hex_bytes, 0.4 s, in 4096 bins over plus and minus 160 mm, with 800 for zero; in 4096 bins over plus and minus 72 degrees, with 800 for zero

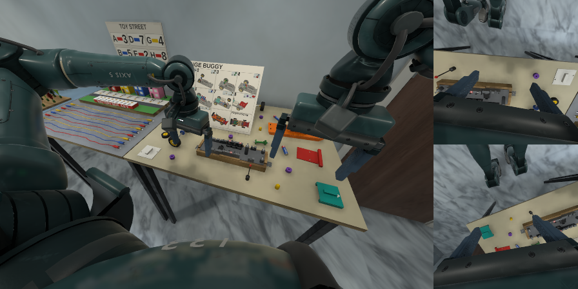R 174 214 189, 0 100 0, -89 0 46, 110. L -79 302 331, 0 100 0, -89 0 45, 110. Base. Head 27 42. Camera 431, 0 67 74, 100 0 0

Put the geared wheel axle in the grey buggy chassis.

800800800800800800000800800800800800800000C96B2C87E800800
